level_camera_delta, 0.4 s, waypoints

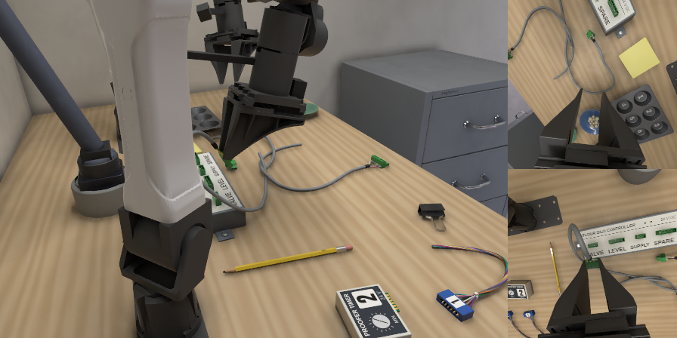R -50 226 513, -25 96 -11, -33 2 94, 20. L -61 194 800, 9 96 -25, -91 19 38, 32. Camera 1103, -2 45 89, 100 5 0

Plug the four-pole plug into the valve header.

R488511500494500520490 L500500500
